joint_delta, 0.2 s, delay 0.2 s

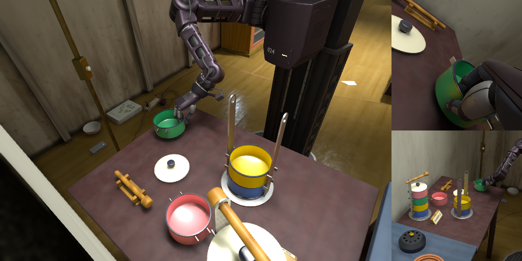R joints 105 20 -129 113 41 -74 125, 525 -55 47, 18 -5 -98, 96 -23 19, 0, tips 15 35 103, 17 47 106, 3 41 103, -11 40 102, -23 43 91. Torso joints 531. Base. Camera 823 502 564, -39 -63 -67, -81 58 -7

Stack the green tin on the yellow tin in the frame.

R604500549539579544397501t501527485i500479489m501496497r501496498l500499500 T501
